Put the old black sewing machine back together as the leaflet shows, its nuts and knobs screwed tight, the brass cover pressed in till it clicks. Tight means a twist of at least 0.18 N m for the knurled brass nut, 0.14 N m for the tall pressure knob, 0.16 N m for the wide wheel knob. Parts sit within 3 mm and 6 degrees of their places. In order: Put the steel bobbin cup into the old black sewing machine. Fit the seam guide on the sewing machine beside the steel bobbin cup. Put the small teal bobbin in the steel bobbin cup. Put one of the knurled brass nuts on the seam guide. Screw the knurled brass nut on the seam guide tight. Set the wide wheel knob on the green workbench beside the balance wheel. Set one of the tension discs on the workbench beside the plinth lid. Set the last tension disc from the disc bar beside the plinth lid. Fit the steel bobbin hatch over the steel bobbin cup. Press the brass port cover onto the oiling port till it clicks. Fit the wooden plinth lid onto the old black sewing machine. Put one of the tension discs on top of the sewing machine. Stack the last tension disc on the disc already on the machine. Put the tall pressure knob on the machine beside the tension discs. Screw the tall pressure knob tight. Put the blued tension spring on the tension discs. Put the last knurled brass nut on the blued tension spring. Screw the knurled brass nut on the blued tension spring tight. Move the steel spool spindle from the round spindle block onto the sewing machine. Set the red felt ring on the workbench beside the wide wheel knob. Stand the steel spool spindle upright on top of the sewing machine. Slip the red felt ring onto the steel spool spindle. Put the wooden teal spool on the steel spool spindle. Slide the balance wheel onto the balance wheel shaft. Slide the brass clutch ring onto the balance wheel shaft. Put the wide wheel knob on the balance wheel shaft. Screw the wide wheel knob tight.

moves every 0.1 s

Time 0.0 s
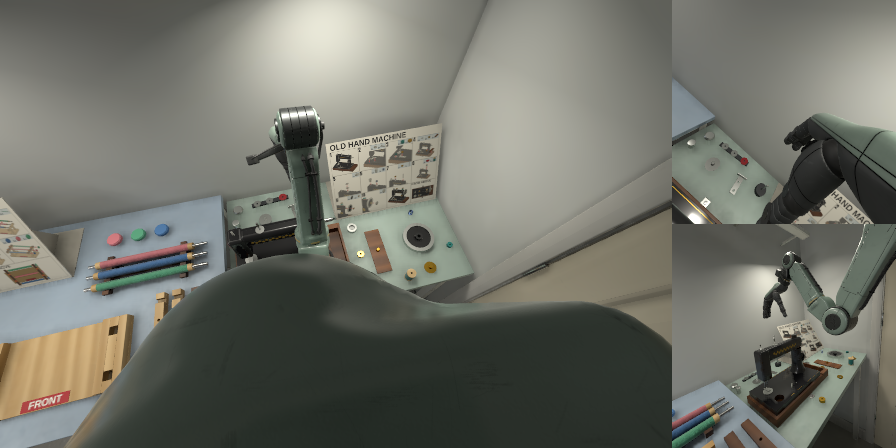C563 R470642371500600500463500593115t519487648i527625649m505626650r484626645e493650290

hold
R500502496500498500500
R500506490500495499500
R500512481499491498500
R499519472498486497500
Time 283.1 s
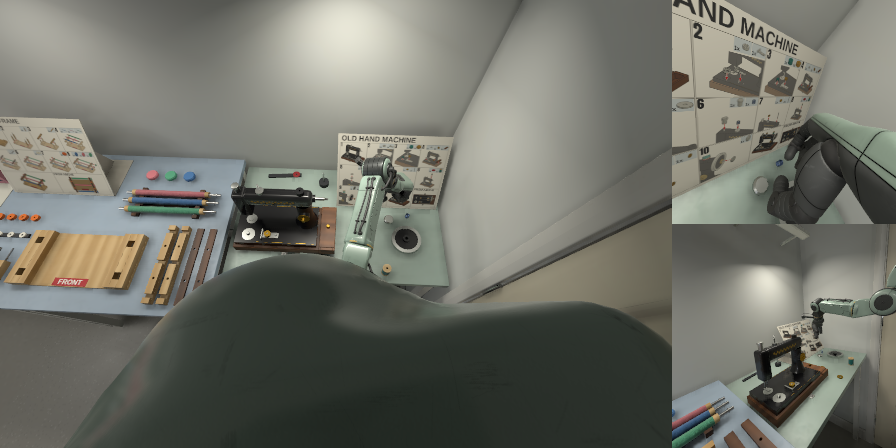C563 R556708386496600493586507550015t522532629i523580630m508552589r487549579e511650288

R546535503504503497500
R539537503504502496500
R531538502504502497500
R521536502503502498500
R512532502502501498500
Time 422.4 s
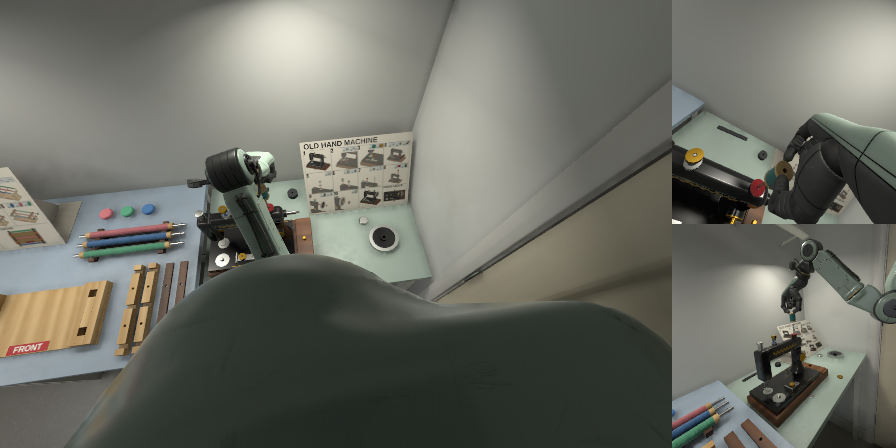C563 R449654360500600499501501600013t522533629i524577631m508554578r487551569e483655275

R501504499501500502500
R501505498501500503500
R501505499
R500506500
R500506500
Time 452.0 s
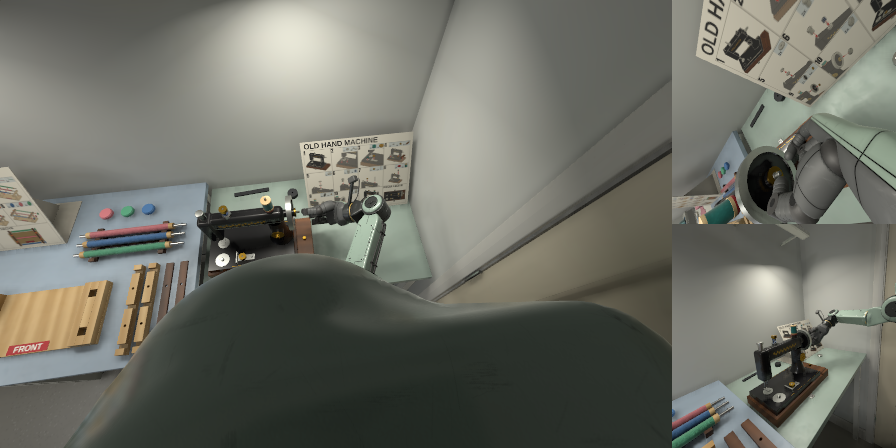C563 R476693363401505486497585552019t522529629i523583631m508553580r486549571e507657270

R537517510512498478500i499507500m500500507r500499507
R534521511514497473500m500500506r500500505
R532523511514496471500m500500505
R531522511514495471500
R532522511513494471500r500500501
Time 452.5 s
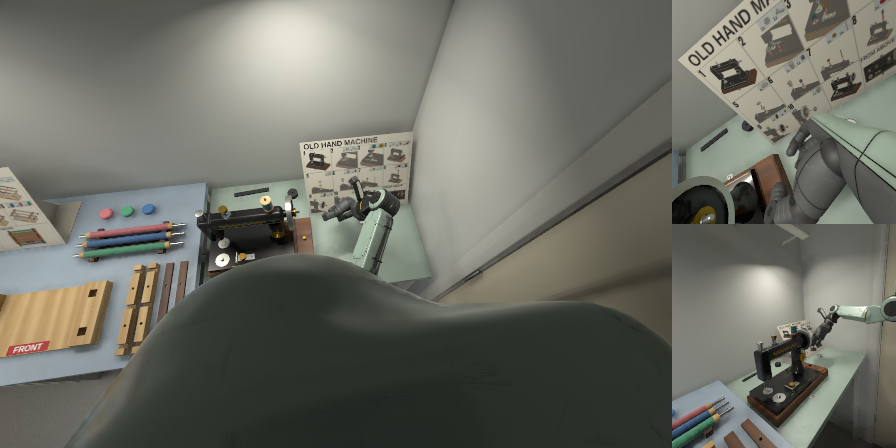C563 R496706369416553488529563572029t522523629i522590631m508553589r486548579e508657270

R532522511513494471500
R532522512512493470500
R533521512511491470500
R533520511509491470500
R533521511508491469500
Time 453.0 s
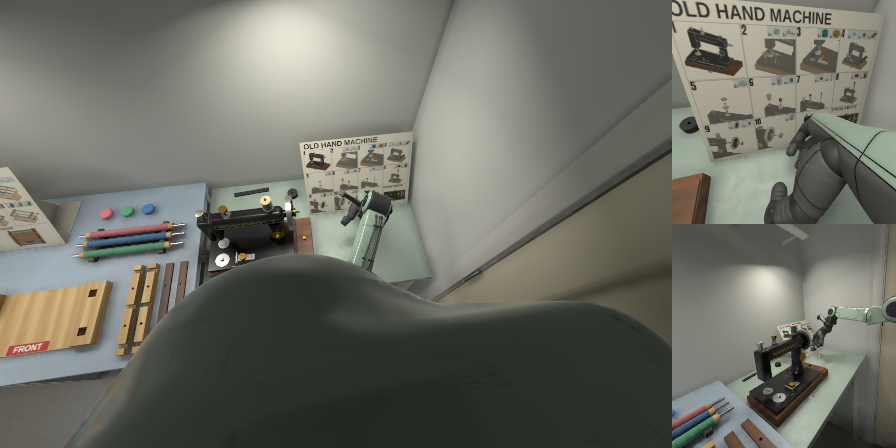C563 R516720376458591494541525588029t522523629i522590631m508553589r486548580e506658269

R533523511508490470500
R530524511507490473500
R520526507504493480500
R510525504502496489500
R504519501501498495500
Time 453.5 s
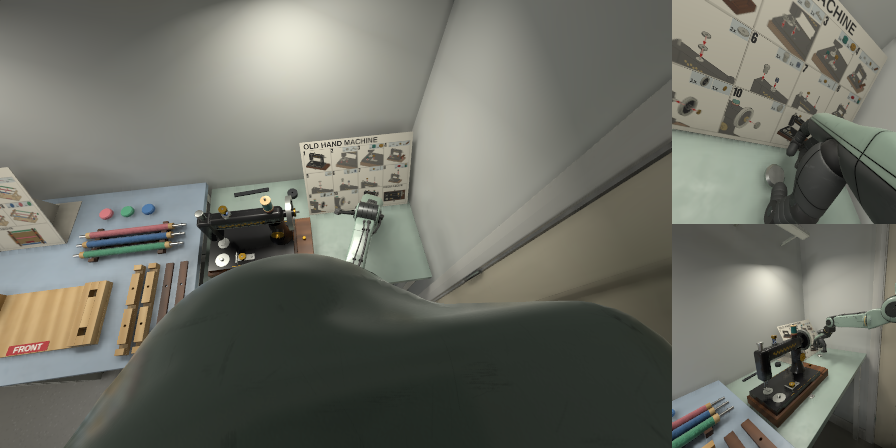C563 R531733381498600499533501594029t522523629i522590631m508553589r486548580e506658270

R501511500
R499505500
hold
hold
hold
hold
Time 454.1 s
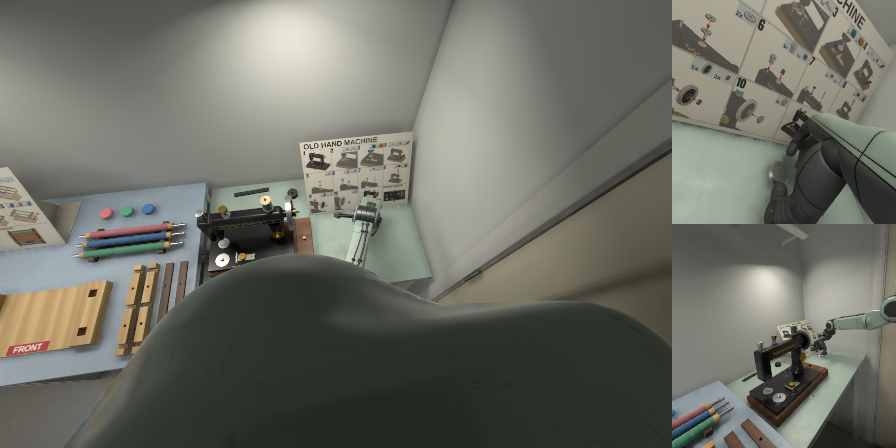C563 R531737381500600500532500595029t522523629i522590631m508553589r486548580e506657270

R501504500
R501509500501500500500
R501511501
R501511501
R501509500
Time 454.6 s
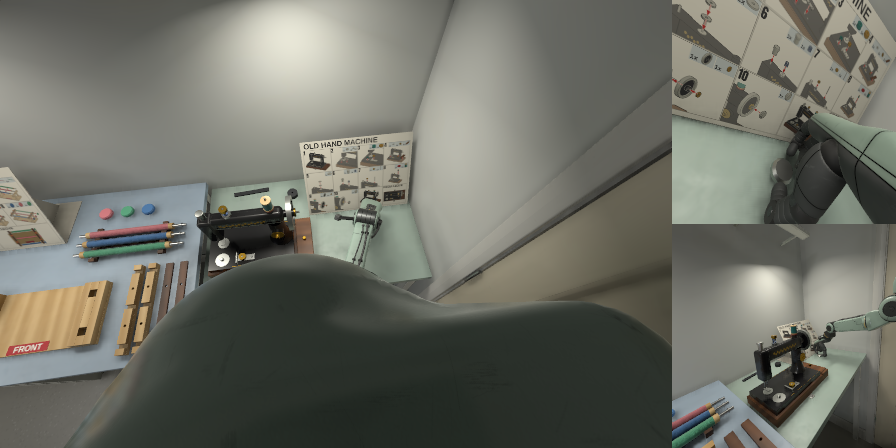C563 R532741381500600500532500595029t522523629i522590631m508553589r486548580e506657272

R500507500
hold
hold
hold
Rt500503500i500497500
Rt500504500i500496500
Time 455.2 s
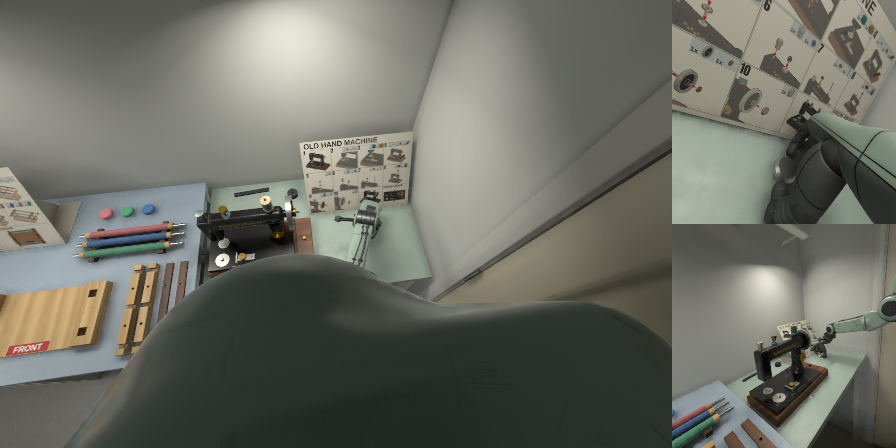C563 R532743381500600501532500595028t522523629i522589631m508553589r486548580e506657273

Ri501495500
Rt501504500i501495500
Rt500499500i501495500
Ri500498500
Rt500502499i500498499r500500499
Rt500506498i500496498m500500496r500500497
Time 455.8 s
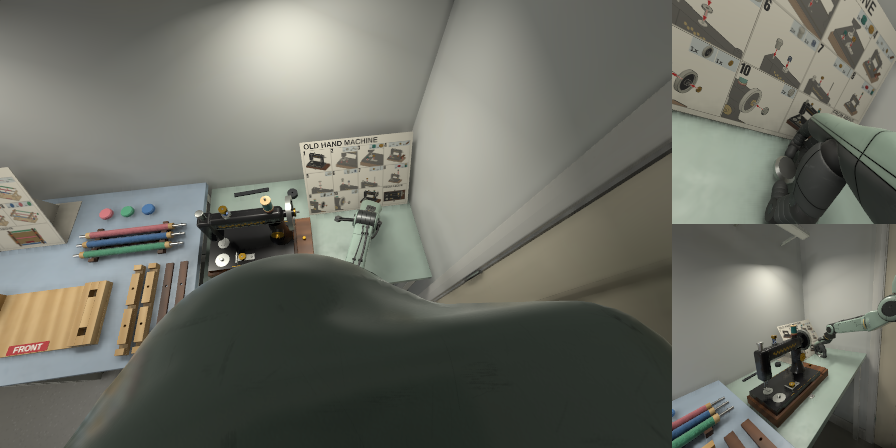C563 R532743381500600501532500595023t522526629i523582631m508553589r486548579e506657272

Rt501508498i501494497r500500496
R500500500m500500496r500500496
R500496500t501507499i501493498m500500496r500500497
R500488500m500500496r500500497
R496480498500499504500t500507498m500500496r500501497
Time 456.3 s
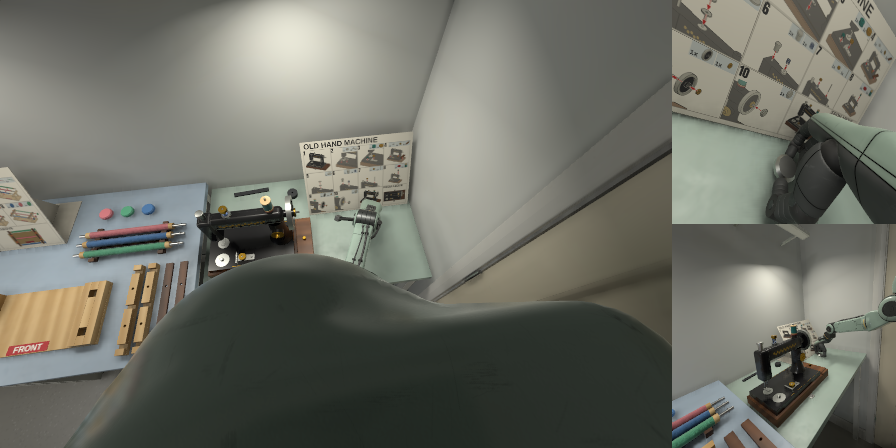C563 R532741381500600501532499595019t523529629i523582630m508553582r486548574e506657271

R489472496501496512500i501493498m500500496r500501497
R484469494502493518500r500501497
R481473493503491521500m500500497r500501497
R480478493503490522500
R478479493504489524500m500501498r500501498
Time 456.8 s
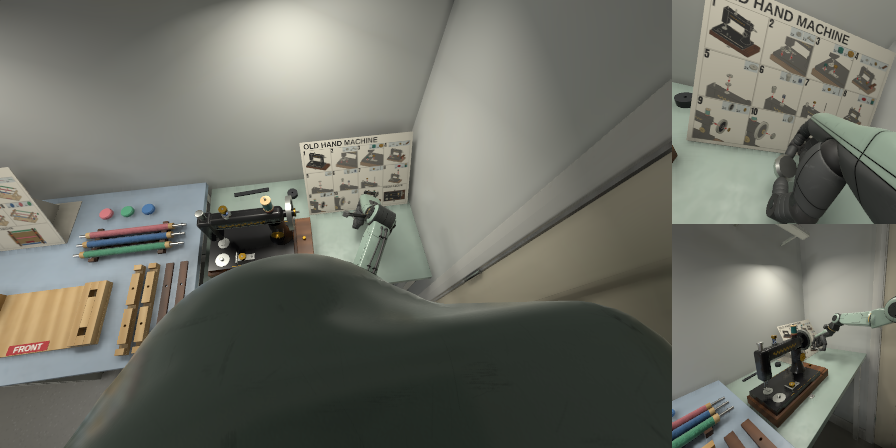C563 R522726378469595502519504598019t522529629i523582630m508553577r486550569e508658267

R477479492505489526500
R475478491506489527500
R473477491507488529500
R471476490507488531500
R471475490507489532500
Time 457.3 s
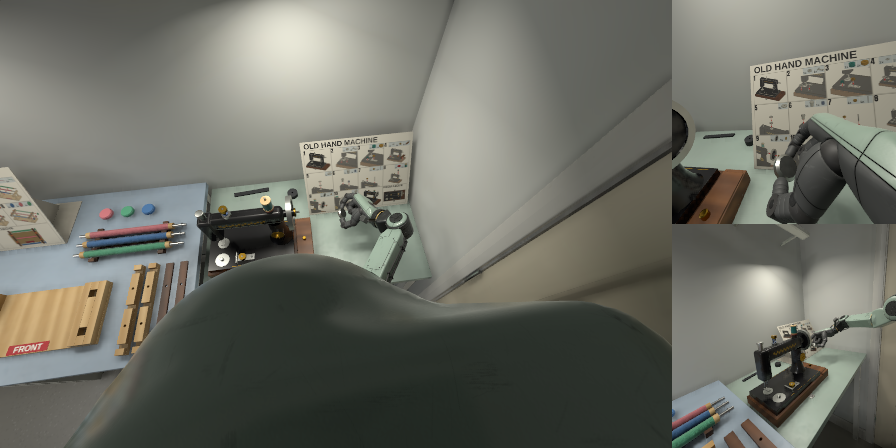C563 R505713373426567500496496600019t522529629i523582630m508554576r486551568e513657270

R471475490507490532500
R469474489507490532500
R466473488506491531500
R464474488505492531500
R464479489504494526500
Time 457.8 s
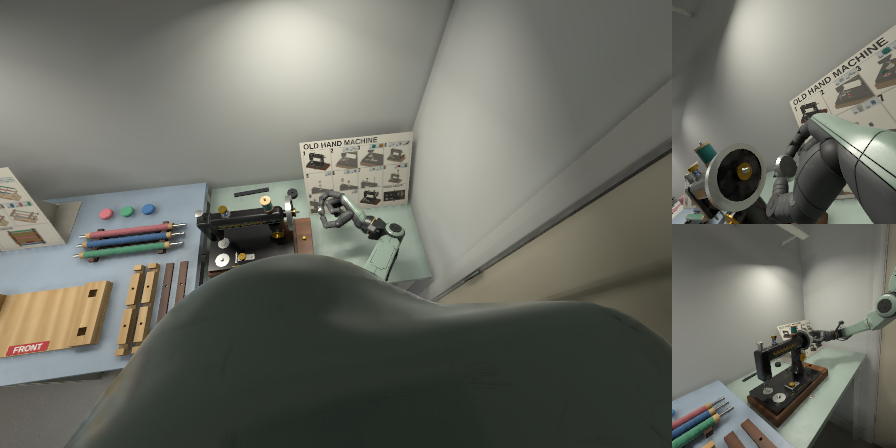C563 R486696366402515489486478597019t522529629i523582630m508554576r486551568e515654278

R467486492502496516500
R474493494501498508500
R484498496
R492500498
hold
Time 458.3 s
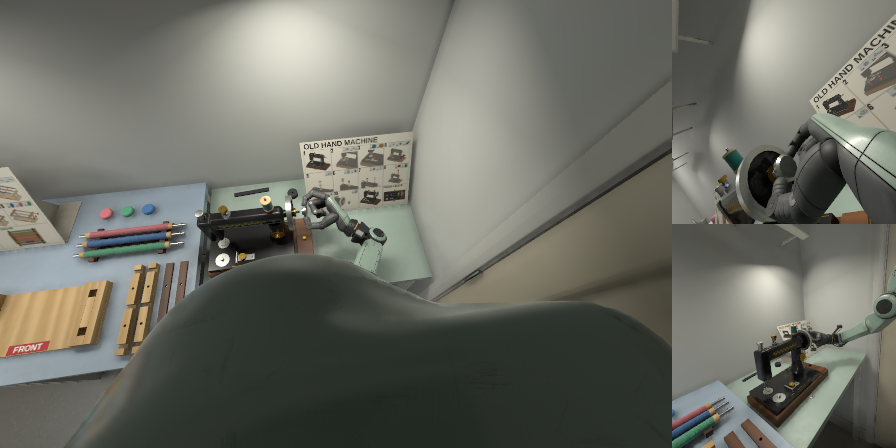C563 R474692363401500486487474596019t522529629i523582630m508554576r486551568e511655277

hold
hold
hold
hold
R499499500500499500500
R497499500500498501500
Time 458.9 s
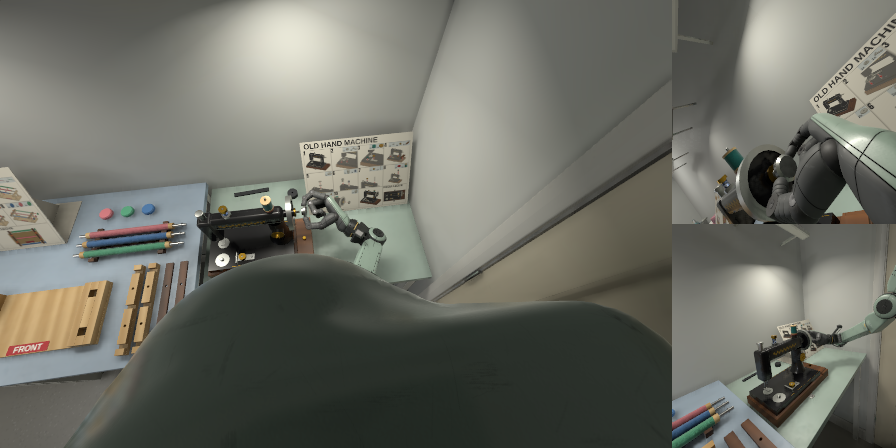C563 R474692363401500486486474596019t522529629i523582630m508554576r486551568e511655278

R495499499500497502500
R495500499
R495499500500499500500
R495499499
R495500499
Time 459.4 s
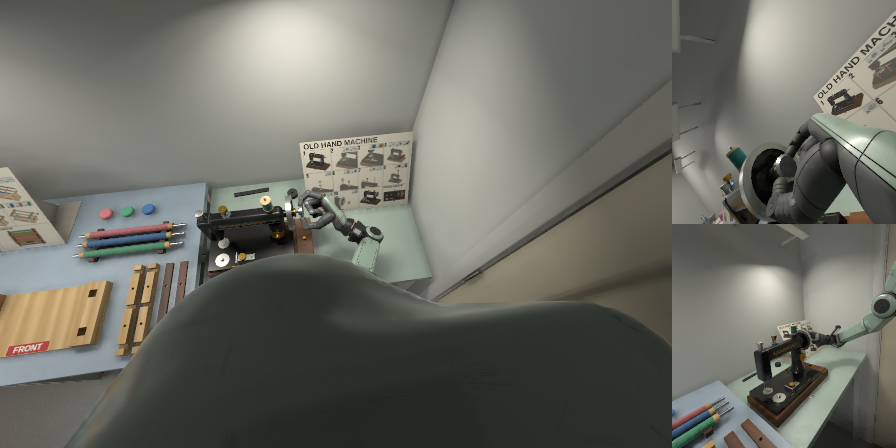C563 R471691362402498482483474595019t522529629i523582630m508554576r486551568e511654279

R495500499
R496499499
hold
R498500500
hold
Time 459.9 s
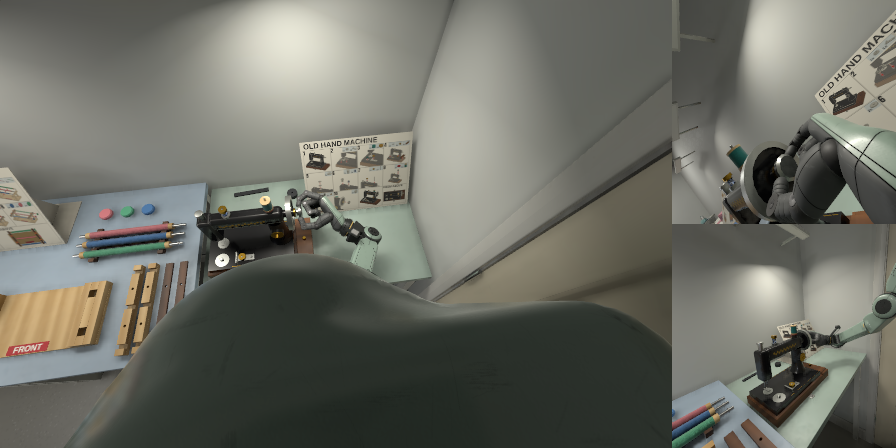C563 R469692362402498483484474595019t522530628i523581630m508554576r486551568e510655278

hold
R499500500494501498500
R500500500488502496500
R500500499481502496500t501505498i501494499r500501500
R500500499475501496500
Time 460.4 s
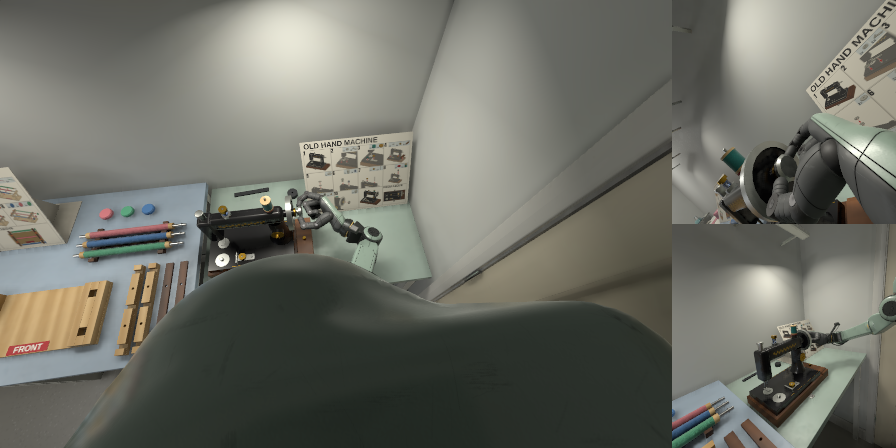C563 R470692362401500485485487598019t522530629i523581630m508554576r486551568e507657270

R500501499472500496500i501494499
R500500499472500496500
R499500499472500496500
R499500499472500496500
R499500499471500496500
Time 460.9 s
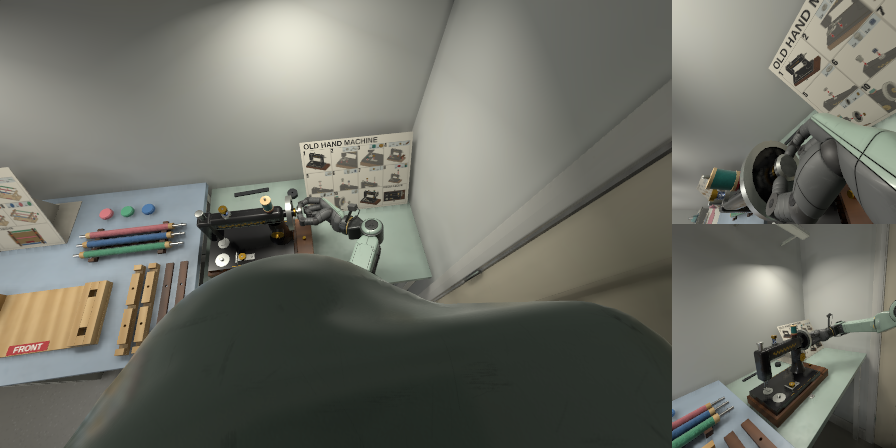C563 R470692362401500486487544589019t523530629i523582630m508554576r486551568e505659263

R499500499469500496500
R499500500468500496500
R499499500467499495500
R500499499465499495500
R499499499463499495500
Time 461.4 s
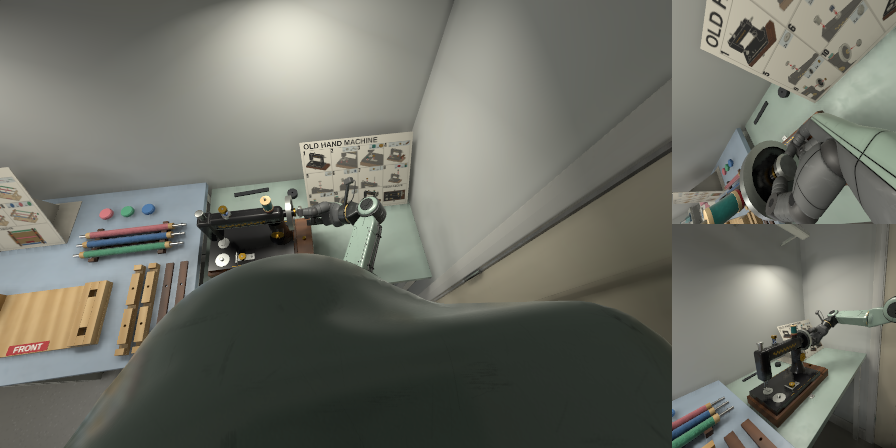C563 R470691362401500486494589546019t523530629i523582630m508554576r486551568e506658269

R499499500460499495500
R500499500456499494500
R500499500465499495500
R499500500483499498500
hold
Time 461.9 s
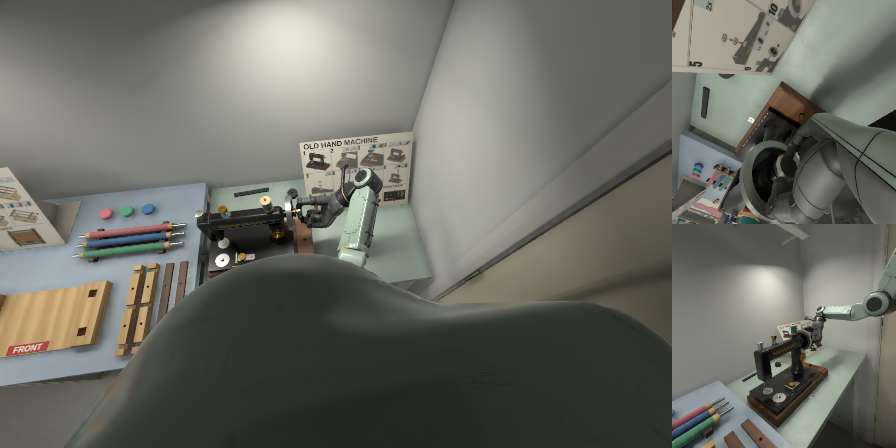C563 R470691361401500485502599484019t523530629i523581630m508554576r486551568e508652286

hold
R500499500500500500500
hold
hold
R500500499
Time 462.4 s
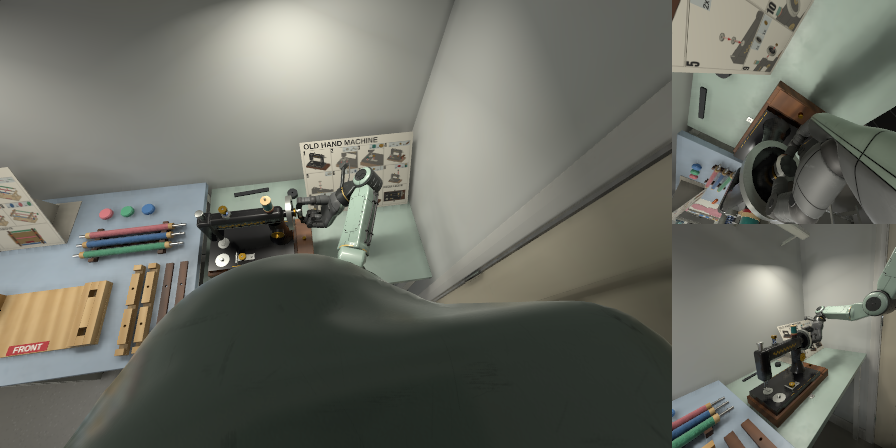C563 R470691361401501485503599483019t523530629i523581630m508554576r486551568e508651287

Rt499503499i500495499
R500500500501500501500t499501499i500498499
R499501500503500501500t500499500i501500500
R499501499505500501500i500501500
R500500499508500501500t500499500
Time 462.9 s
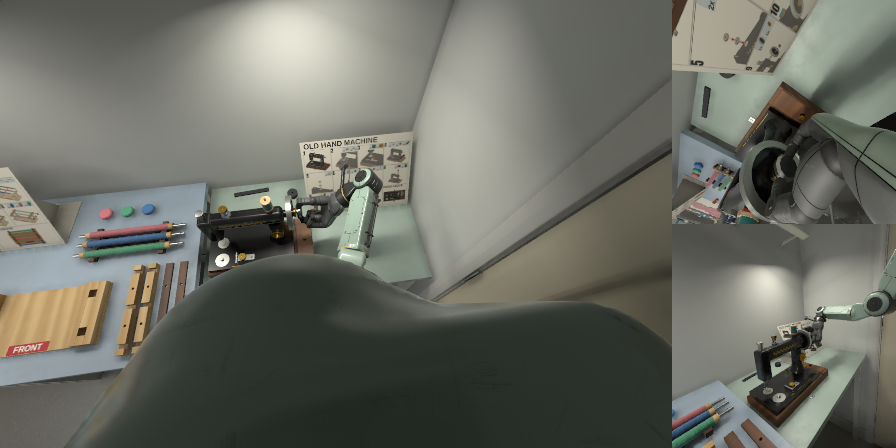C563 R470691361401500485502599488021t523528629i523582631m508554576r486551568e508652286

R500500500521500503500i500501500
R499501500535500506500t500498500i500502500
R500501500540501506500t499494500i499506499m500499503r500499502
R501501500539501506500i499506500m500499507r500499506
R500500501537501506500i499503500m500500507r500497508
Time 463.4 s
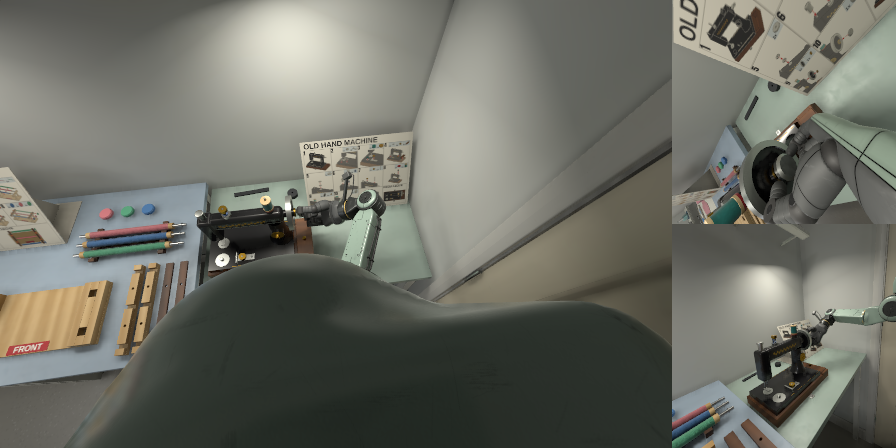C563 R470691362401500484493589545029t523523629i522588630m508553580r486550570e506657271

R500501502535501505500t500501499m500500507r500498508
R500501501533501505500t500502500i500499500m500499506r500499505
R500501500531501505500m500499505r500500503
R501500501530501505500r500500502
R500500501529501505500
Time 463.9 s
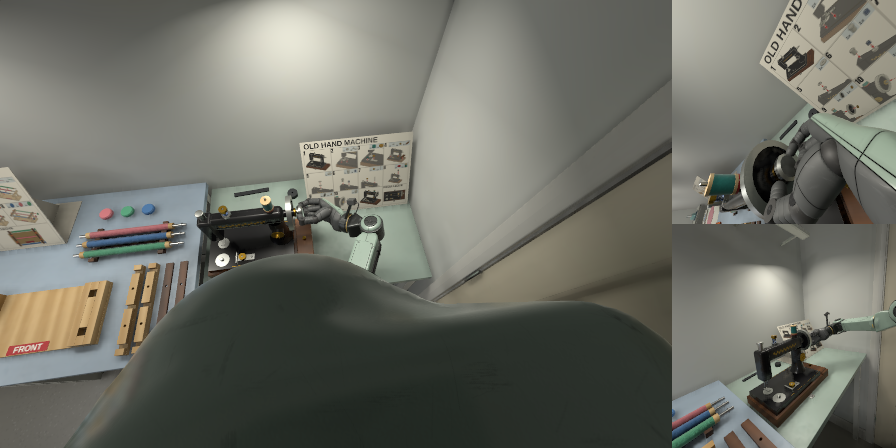C563 R470692362401500485487549586027t523524629i522588630m508552589r486548579e505659263

R500501501528501504500
R500501501528500504500
R500500501528500504500
R500499501526501504500
R500500500520500503500
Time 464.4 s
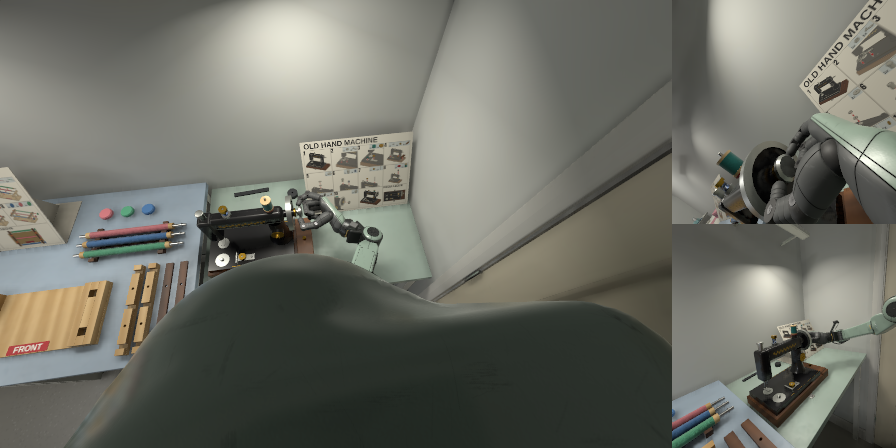C563 R470692362401500486486492599027t522524629i522588630m508552589r486548580e507658270

R499500500515500502500
R499500500513500502500
R500500500513500502500
R500499500514500502500
R500500500514499501500
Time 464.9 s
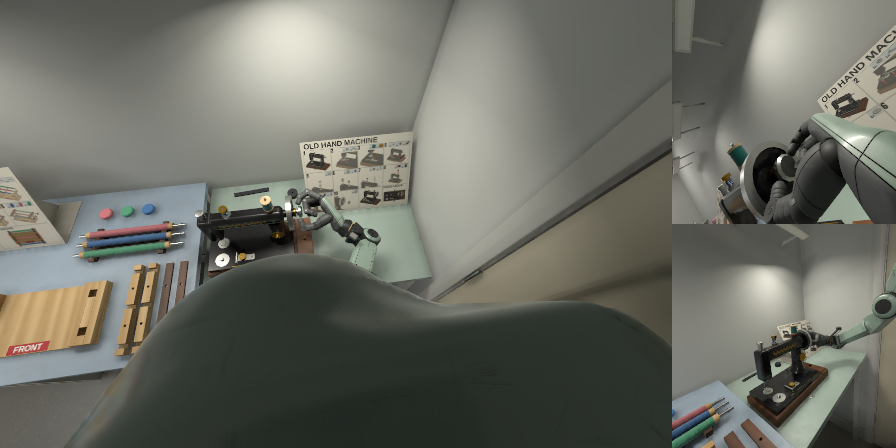C563 R470691363401499486487464593027t522524629i522588630m508552589r486548580e510654280

R500501501513499501500
R500500501511500502500
R500499500506500501500
hold
hold
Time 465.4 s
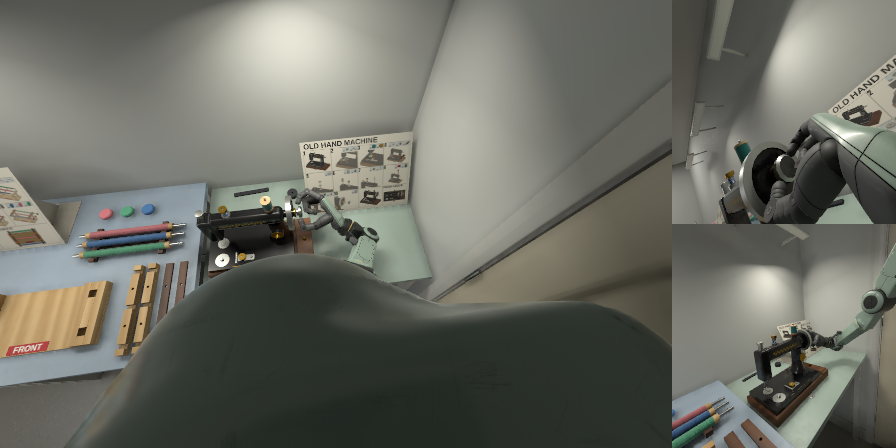C563 R470691363401500486488450586027t522524629i522588630m508552589r486548580e513649290

hold
Rt500503500i500497500
R501501501499499499500t500506500i501495500
R501501500498499499500i501495500
R501500500497500500500i501495500
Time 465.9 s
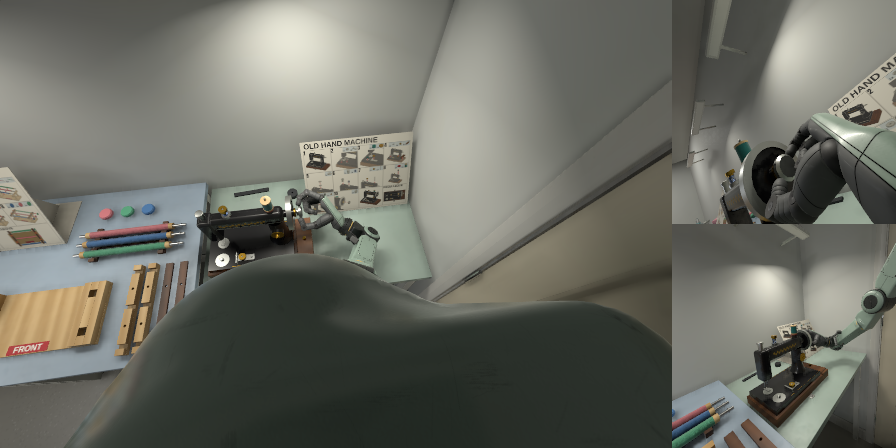C563 R470692362401500485486452586021t522528629i523584630m508552589r486548580e513650289

R500500499494500499500t500498499i500499500
R500500499491500498500t500500499i500498499r500500499
R500500499486500498500t500503498i500496498m500500497r500500497
R500500500482501498500t500505499i500495498m500500496r500500496
R500500500481501498500i501495498m500500496r500500496
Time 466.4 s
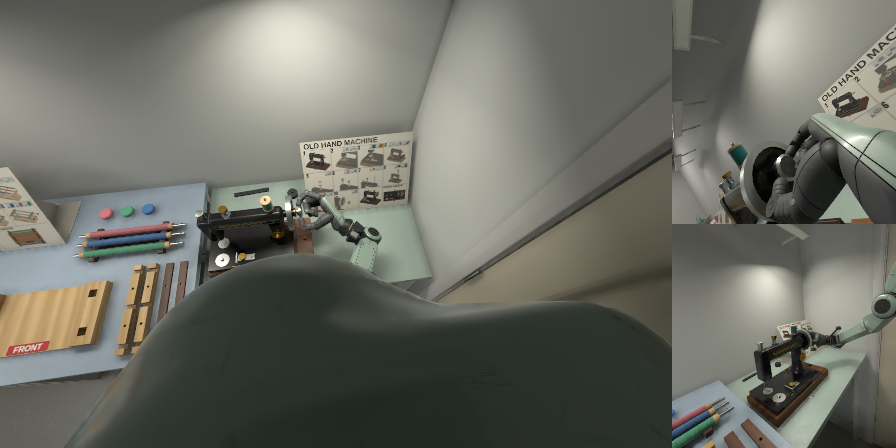C563 R470692363401500484485472595019t522529628i523582630m508552587r486548577e510655277

R500500499480501497500t500505499i501494499m500500496r500500497
R501501499480501497500t501505499m500500496r500500497
R501501499478501497500m500500496r500501497
R500500499475500497500i501493498m500500496r500501497
R500500499472500496500m500500496r500501497
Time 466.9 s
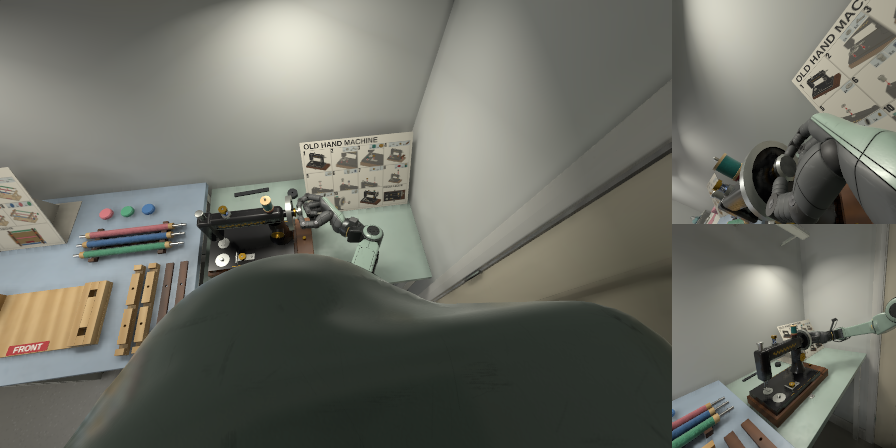C563 R470692362401500485485514598018t523530629i523582631m508552580r486549572e506659265

R500500499471500496500
R500500499471500496500m500501497r500501497
R500500499470500496500
R500500499470500496500
R500500499469500496500
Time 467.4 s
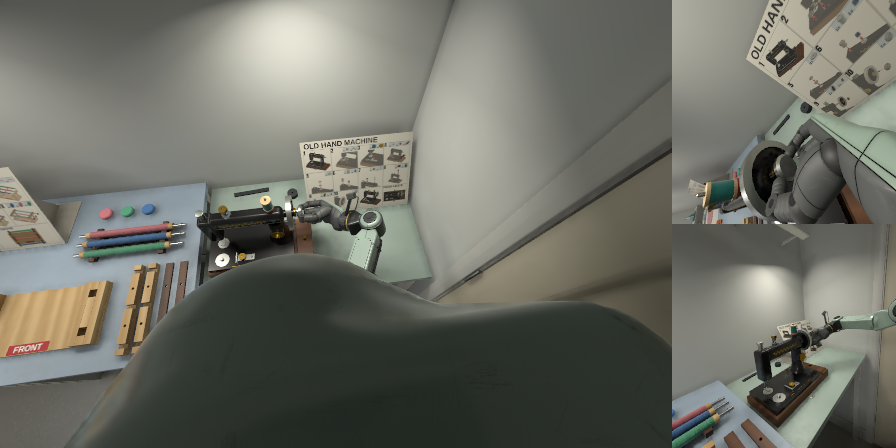C563 R470692362401500485489565575019t523529629i523582631m508553576r486551568e505659264

R500499499467500495500
R500499500465500495500
R500499500463500495500t499505498m500501500r500501500
R500499500459499494500
R500499500456499494500
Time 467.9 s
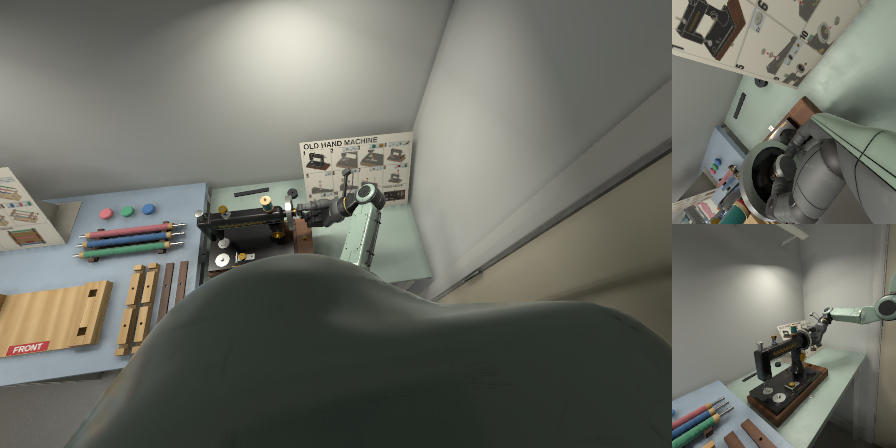C563 R470691362401500486498599515019t523529629i523581631m508554576r486551568e507655278

R500499500466499495500
R500500500485499497500
hold
hold
hold
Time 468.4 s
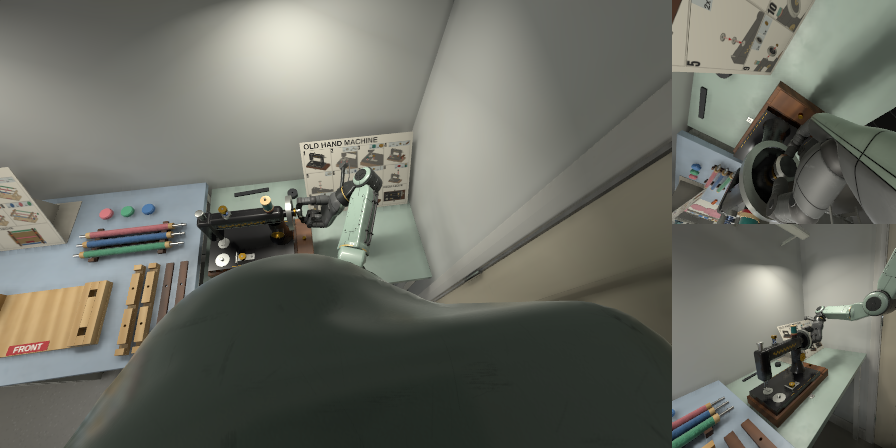C563 R470691362401501485503599484019t522529629i523581631m508554576r486551568e508651287

R500500500501500501500t500502499i500497499
R500500499503501501500t499500500i500500501
R500501499506501501500t500499500i500501500
R500501500511500502500t500499500
R500501500524500504500t500499499i500501499
